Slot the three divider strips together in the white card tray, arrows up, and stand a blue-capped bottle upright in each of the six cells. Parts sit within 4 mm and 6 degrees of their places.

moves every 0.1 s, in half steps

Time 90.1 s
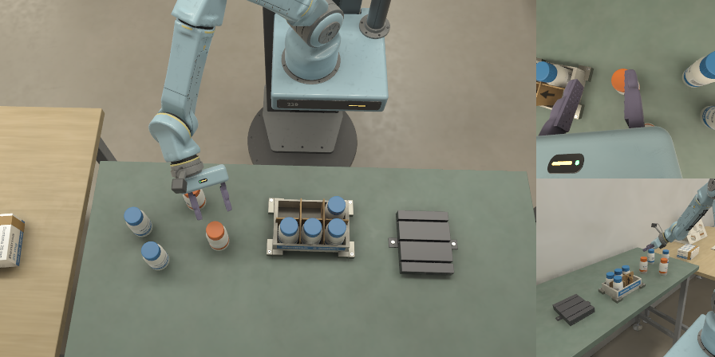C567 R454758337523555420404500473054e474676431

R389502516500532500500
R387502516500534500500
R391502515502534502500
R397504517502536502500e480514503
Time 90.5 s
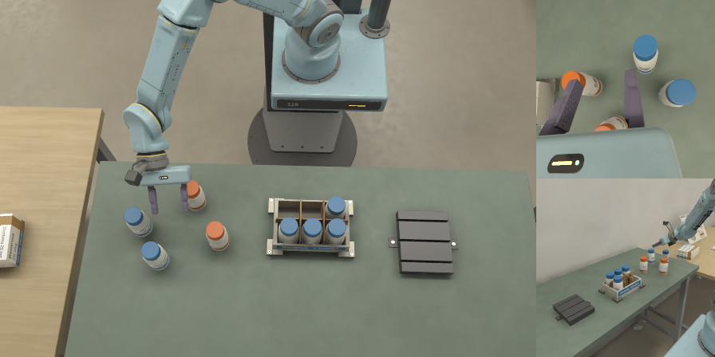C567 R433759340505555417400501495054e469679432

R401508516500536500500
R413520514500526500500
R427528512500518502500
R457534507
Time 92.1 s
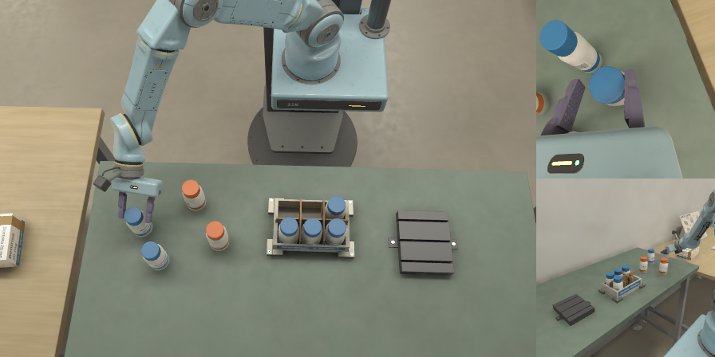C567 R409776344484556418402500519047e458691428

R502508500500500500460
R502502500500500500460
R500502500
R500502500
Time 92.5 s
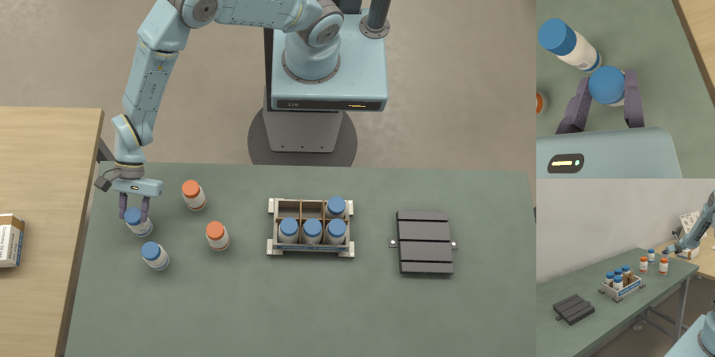C567 R410777344484556418402500519039e458691428

hold
R500500500
R500490500
R500474500
R502446500
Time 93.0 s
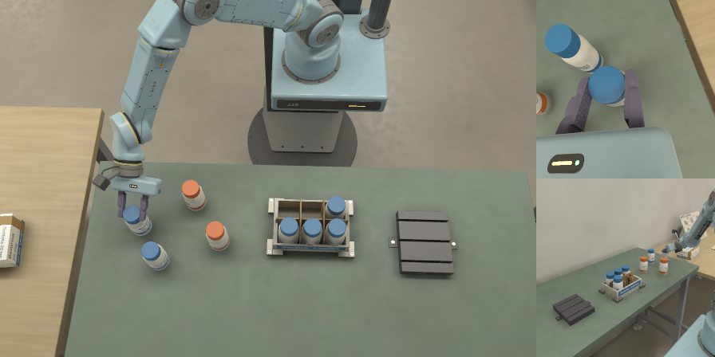C567 R410773344484556419402500519039e459690428

R510422500
R528414500e546448523
R548418498500498500500e552446524
R566432497500490500500
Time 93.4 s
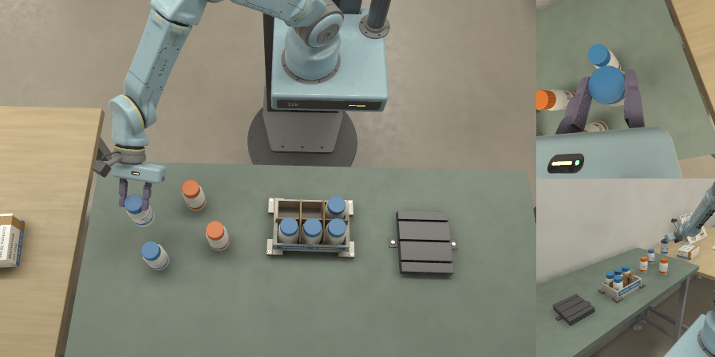C567 R417755344485556418402500518039e468679433

R583448497500478500500
R593464499500470500500
R601476500500466500500
R607486497500466500500
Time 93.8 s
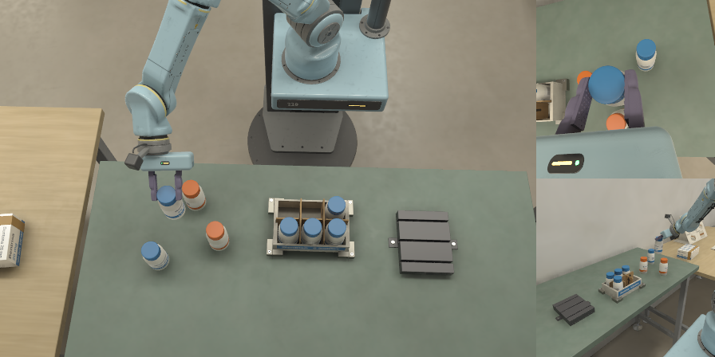C567 R435748344501556417400500499039e477672437

R611492496500468500500
R607498499500470498500
R609500501500470498500
R607500499500472500500e521488507
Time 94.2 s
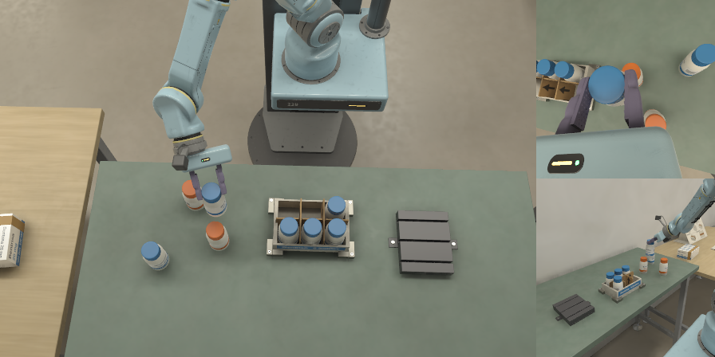C567 R462747344522556420404500473039e484668438

R609500499500472500500
R606500501500472500500
R611502500500470500500
R609502501500468498500
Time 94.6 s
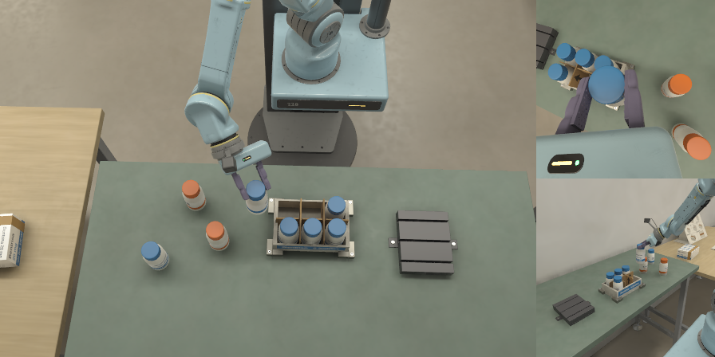C567 R486747344539556427412499453039e489666439

R606504501500466498500
R598506503500466500500
R592510503500466500500
R585518500500478500500
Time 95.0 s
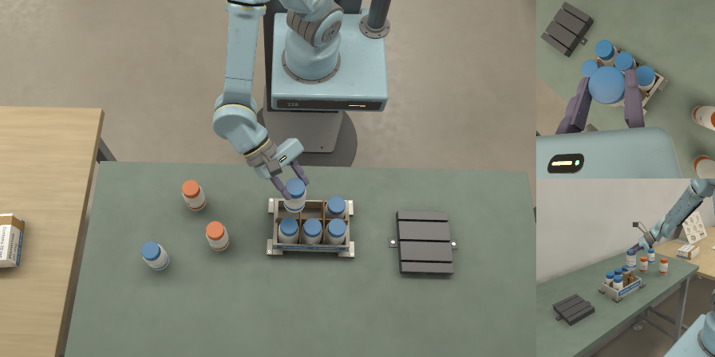C567 R507749345555556438425499433039e492666436

R575526500e503506483
R549530500
R516526501
R502514502
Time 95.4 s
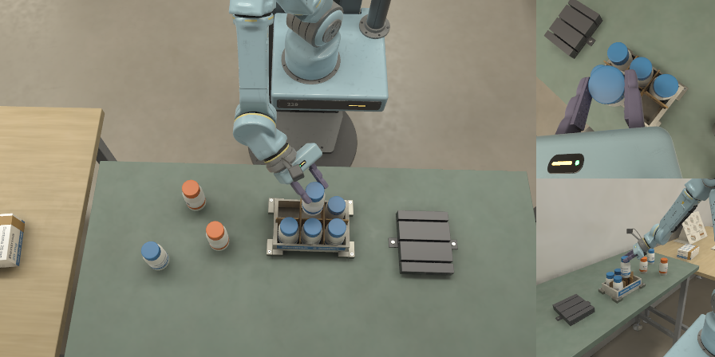C567 R516755345556556439426500432039e492667432

hold
hold
hold
R498506498
R498510500
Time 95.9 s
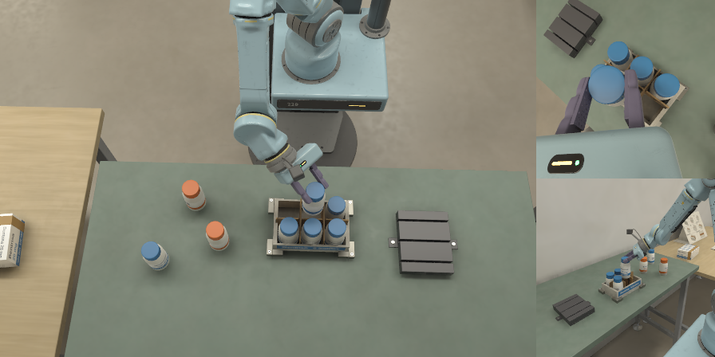C567 R516756345556556439426499432039e491667432

R500512500
R500514500
R500518500
R500524500
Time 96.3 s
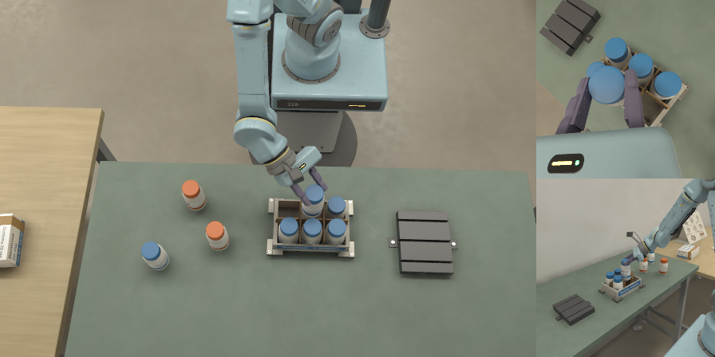C567 R516759345556556439426500433039e490669430

R500534500
R500546500
R500550502
R500548502
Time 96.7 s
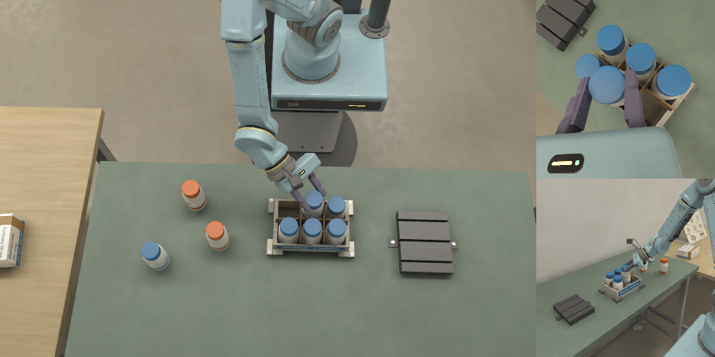C567 R516768345556556438426499432039e485674424

R500540500
R500528500
R500518502
R500512500
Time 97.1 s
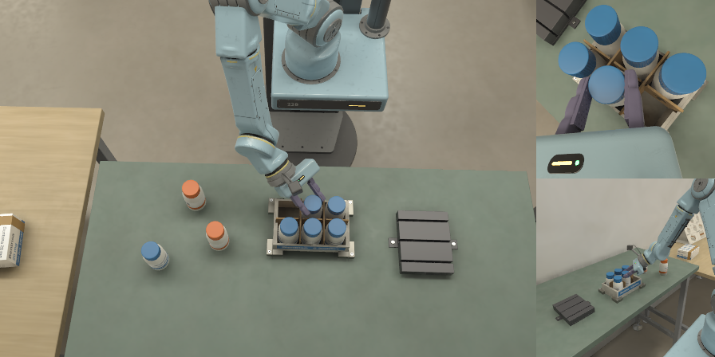C567 R516775345556556438426499433039e482678420

R500506500
hold
hold
R500500500500500500510
hold
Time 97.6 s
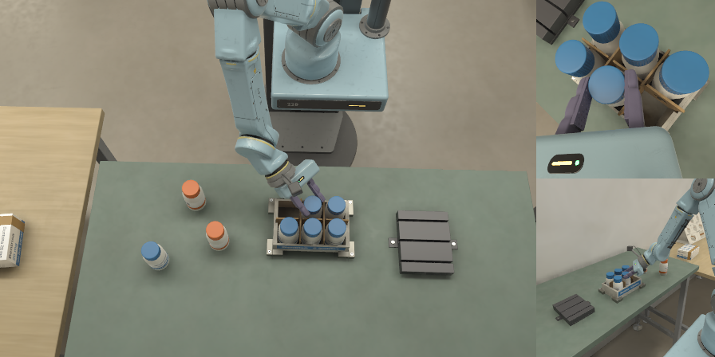C567 R516776345556556438426500433039e481678419

hold
hold
R500494498
R498480498
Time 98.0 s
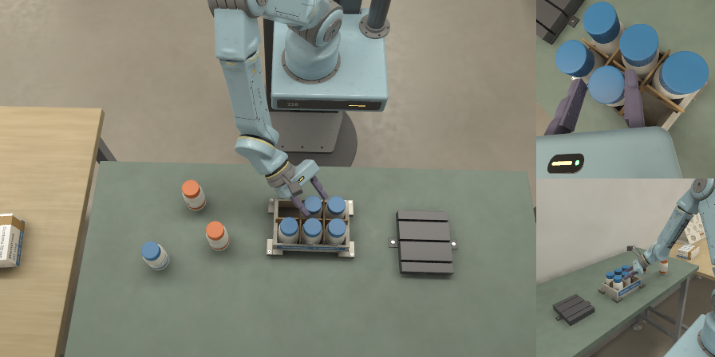C567 R516775345556556438426500433049e481678420

R489460496e508480527
R477436494e515470542
R454434489500506500500
R428446483500518500500
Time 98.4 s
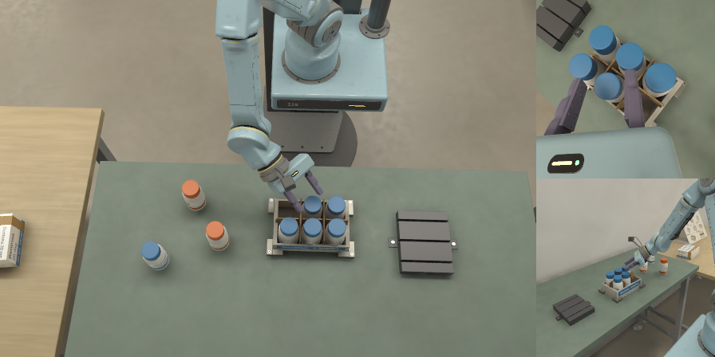C567 R510764343555556438425499434049e485672427

R407466476500526500505
R397482474500530500500
R390494473500530500500
R391498475500528500500
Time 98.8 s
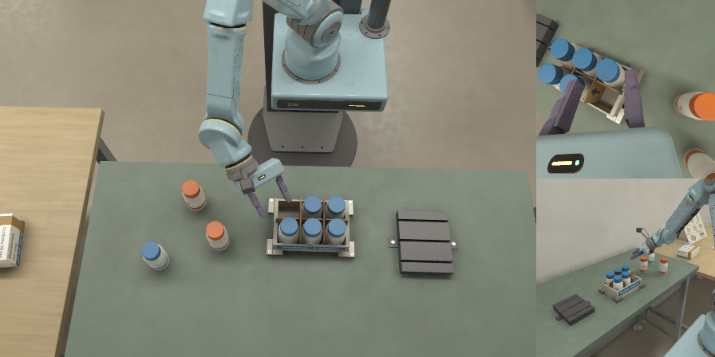C567 R488759338541556428413500451054e483672430

R391500475498526500500e467518497
R391500475498528500500e465520496
R391500475500528500500
R393498475500526500500
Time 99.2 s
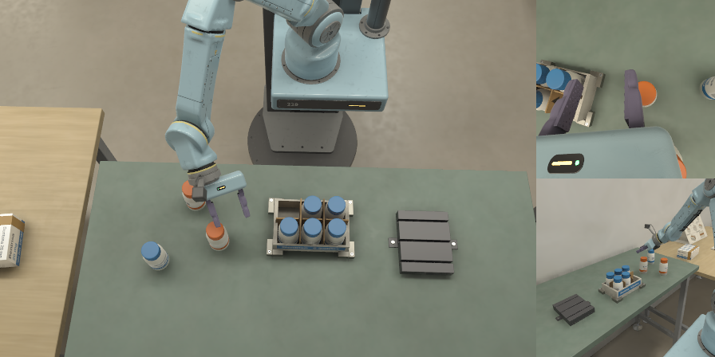C567 R465759332525555421405500469054e476676428

R389500475498528500500
R389502477498528500500
R391502477500530500500
R391504477500532500500
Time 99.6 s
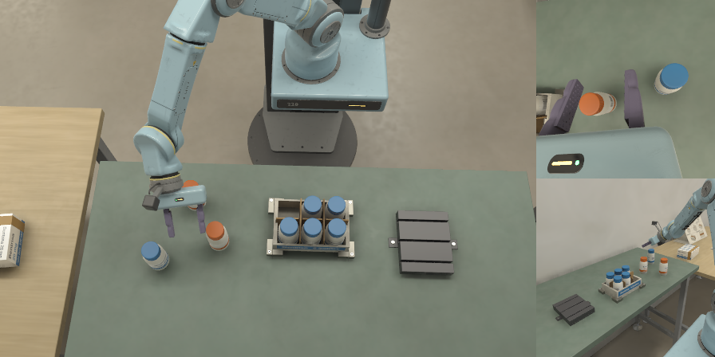C567 R440759327508555417400500490054e471682424

R401512477498528500500
R414524481498520500500
R439532486500512500500e467538485
R468532493
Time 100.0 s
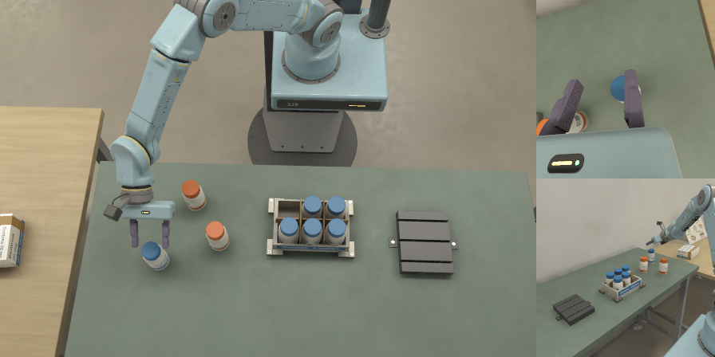C567 R422763323496555416400501506054e465690420

R491524497
hold
R502502500
hold
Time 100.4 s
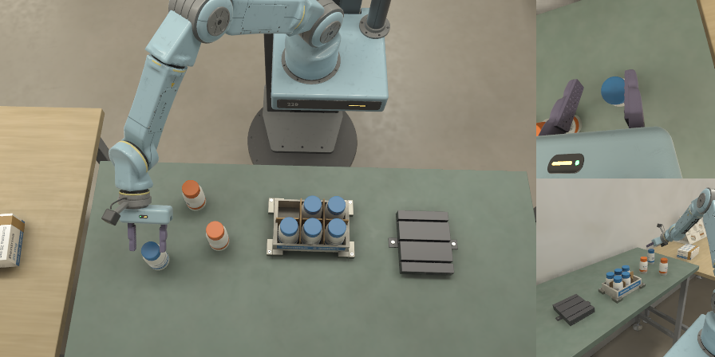C567 R421766322495555416400500506054e463692419

hold
R502514502500500502500
R502528502
R500536502
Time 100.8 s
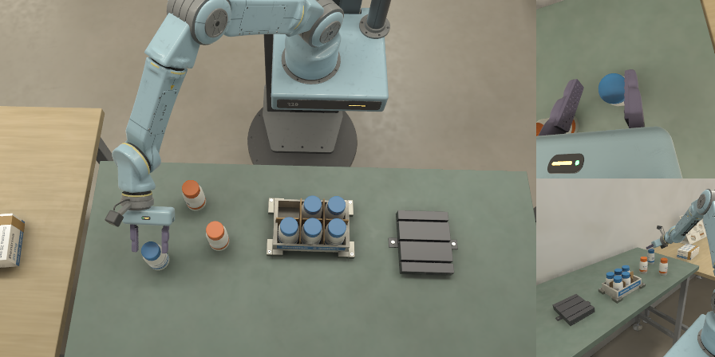C567 R421770323495555416400500506054e461693419

R500536500
R502530500
R504522499500500500460
R504512501500500500460
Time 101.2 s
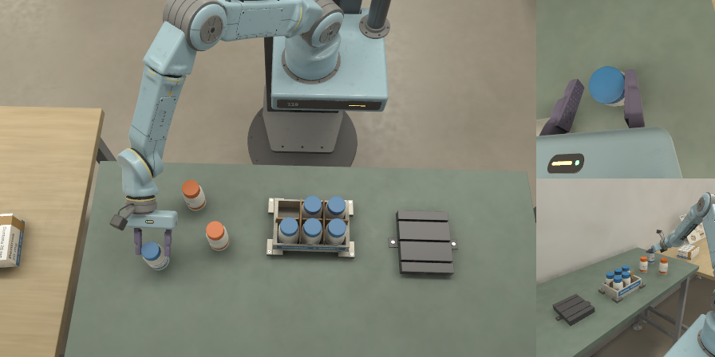C567 R421776323495555417400500506049e459696418

R502506500500500500460
R502502500500500500460
R502502500500500500490
R500502500500500500490
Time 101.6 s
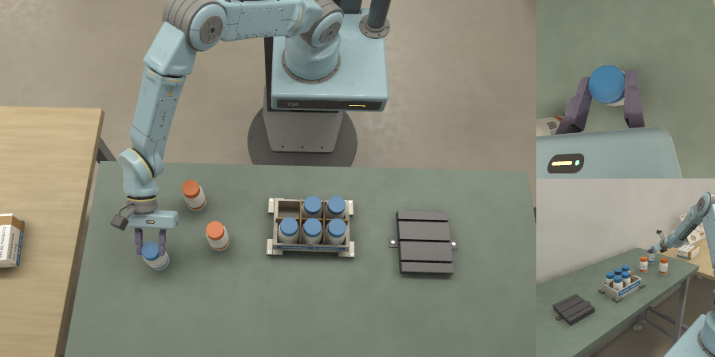C567 R422776323494555416400500506039e459697418

R500502500500500500490
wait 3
R500488498
R500472498
R500442500
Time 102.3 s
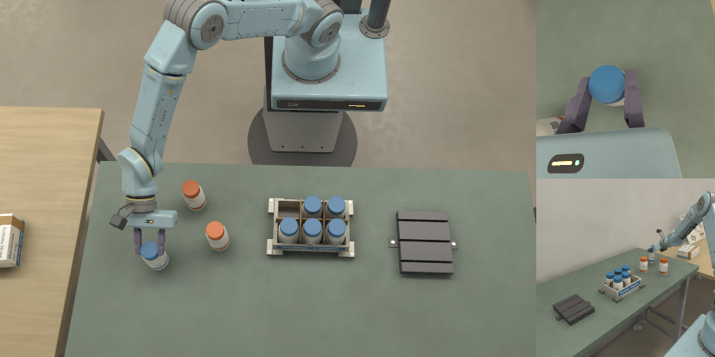C567 R422774322494555416400499506039e460695418

R500418500
R500402500
R500394500
R502392500
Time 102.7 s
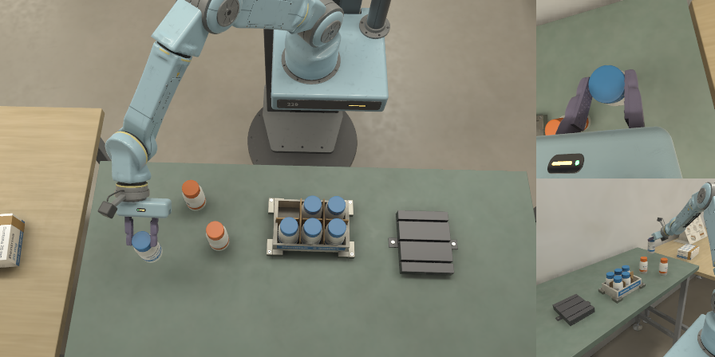C567 R422754323495555416400500506039e469686421

R512398502500498500500
R546426511500488500500
R580460522500476500500
R599486525500470498500
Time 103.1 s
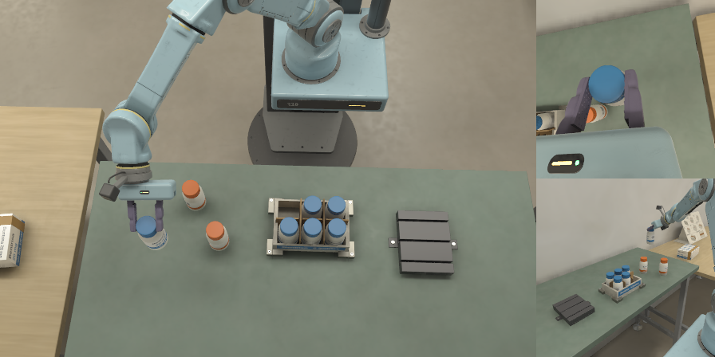C567 R431738325502555416400499497039e478677425

R610496527500468498500
R610500529500468500500
R610500531500466500500
R610502529500468500500e523478529
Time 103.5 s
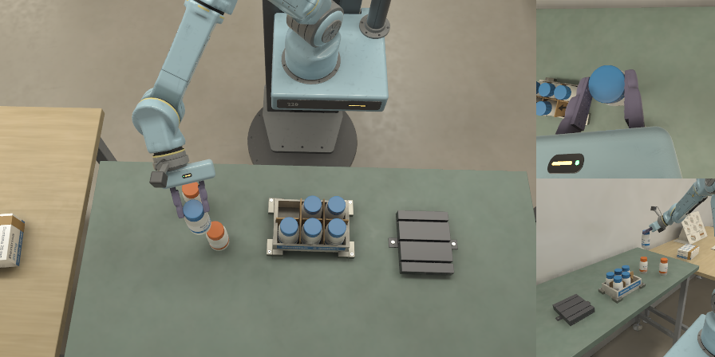C567 R455737332522555419404499474039e484670432

R610502529500468498500
R608502531500468498500
R610502531500466500500
R612500531500466500500
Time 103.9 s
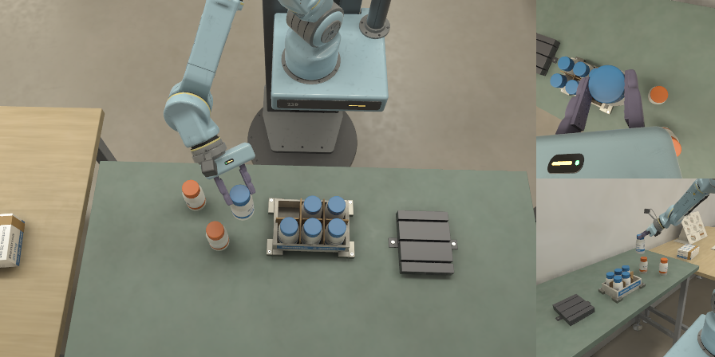C567 R479737339540555427413500452039e490666437

R608504529500468500500
R600520529500470500500
R585538525500474498500
R551562514500484498500
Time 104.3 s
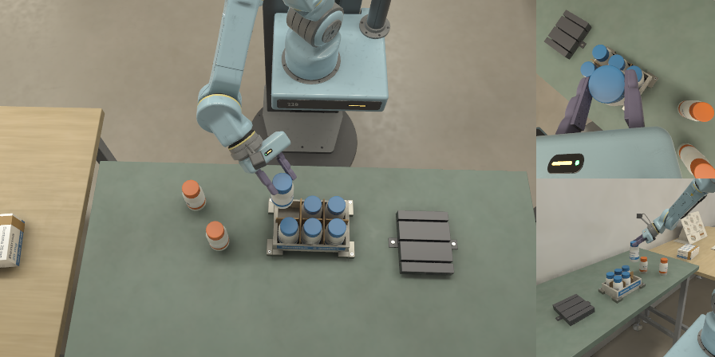C567 R500741345555555437425500434039e494664438

R519578505
R502566502
R500542502
R500518502e485508494
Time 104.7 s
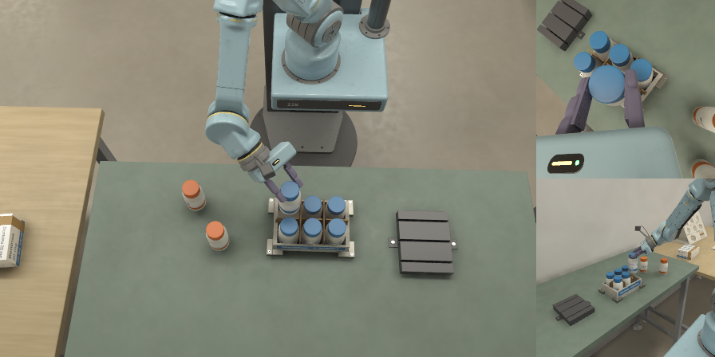C567 R502755346557554438427500432039e489668432

hold
hold
R500498500
hold
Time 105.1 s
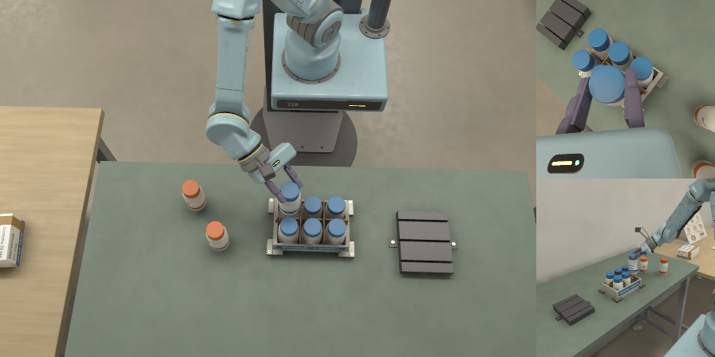C567 R502755346557554438426500432039e487669432

R500502500500500502500
R500508500
R500512500
R500514500
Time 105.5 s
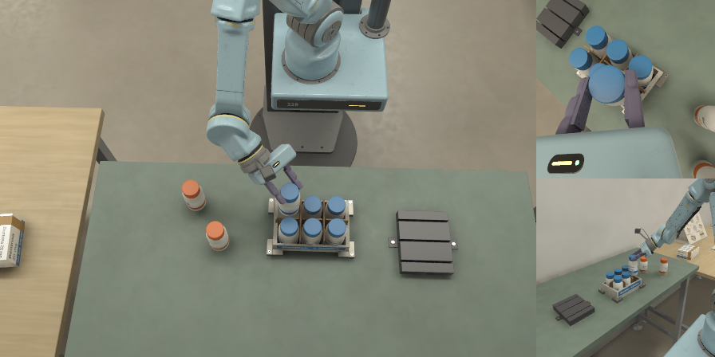C567 R502757346556555438426499432039e487669431

R502518502
R500524502
R500534500
R500544500
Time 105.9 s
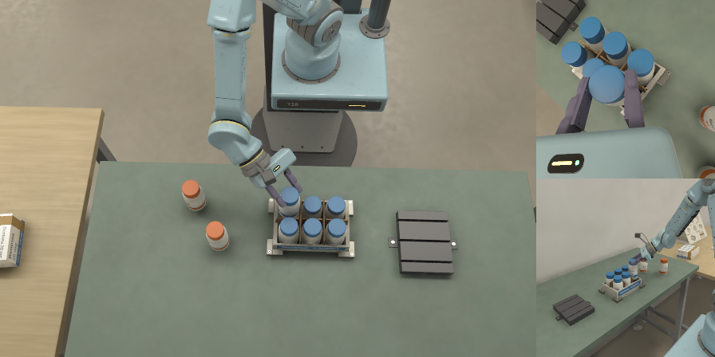C567 R502764346556555438426499432039e484672429

R500548500
R500550502
R500540500
R500530500
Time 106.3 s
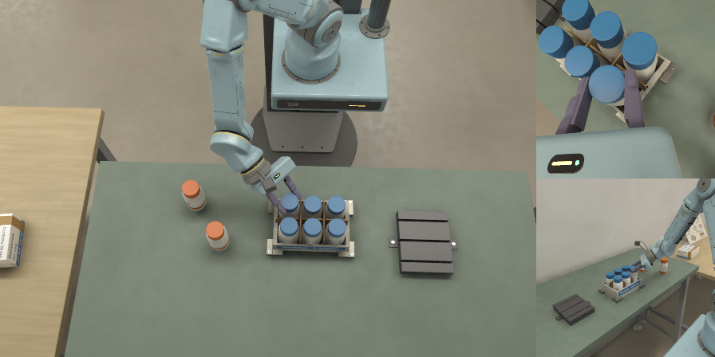C567 R502773346556555438426499432039e479677423

R500518500
R500512500
hold
hold
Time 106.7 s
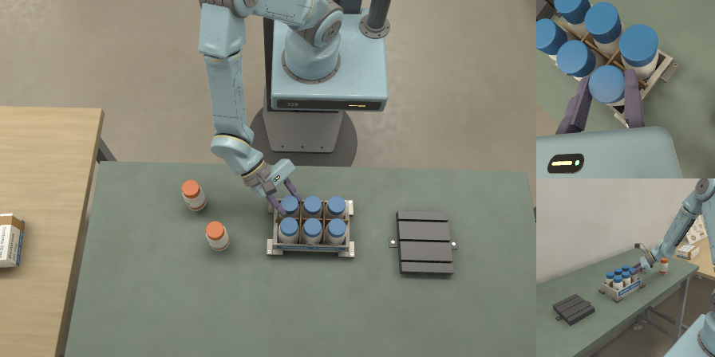C567 R502776346556555438426499432039e477679422

hold
R500500500500500500510
hold
hold
hold
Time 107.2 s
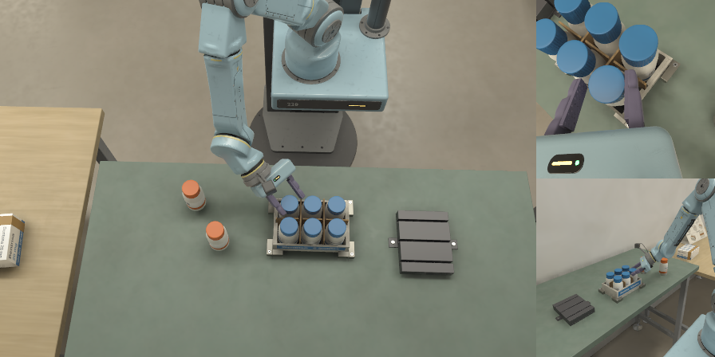C567 R502776346556555438426499432049e477679422

R498494500
R498484498
R497466496
R498446498
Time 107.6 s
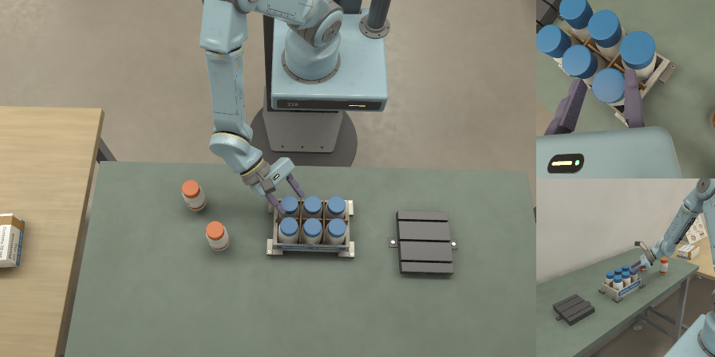C567 R502772345556555438426499432049e479677423

R495430507500500500523e533462543
R486418516e537458555
R476424526e535460553
R469438531e528468548
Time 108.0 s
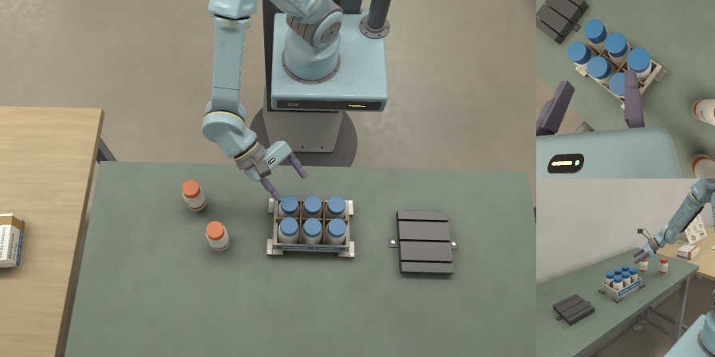C567 R499756349556555438426499432071e487668434

R470454529e518478538
R481472521
R490484512
hold
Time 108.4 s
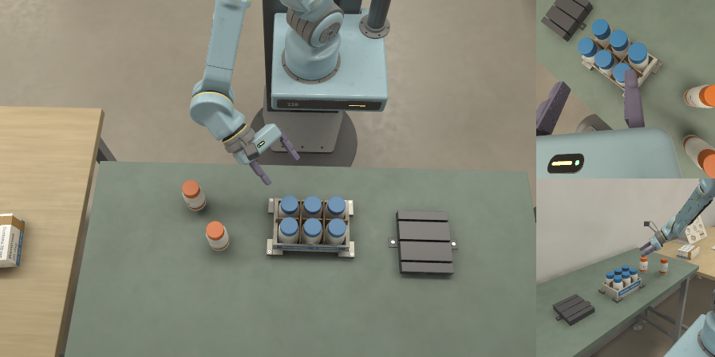C567 R494748354556555438426499432072e490665440

hold
hold
hold
hold
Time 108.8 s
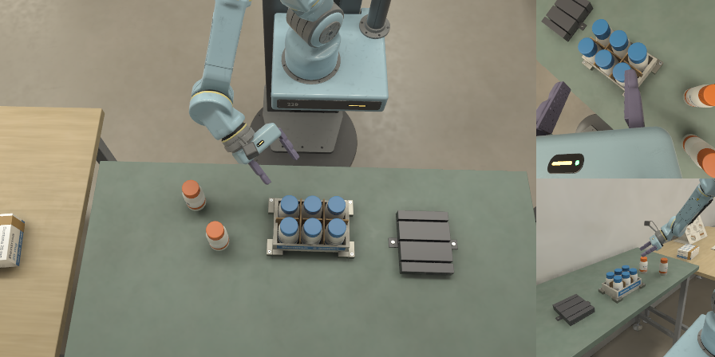C567 R494748354556555438427499432072e490665440

hold
hold
hold
hold
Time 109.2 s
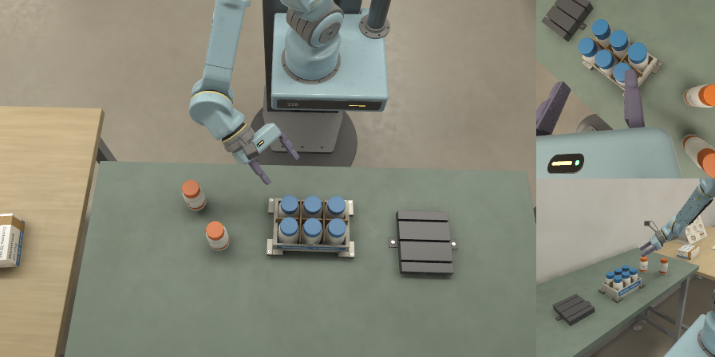C567 R494748354556555438427499432072e490665440

done
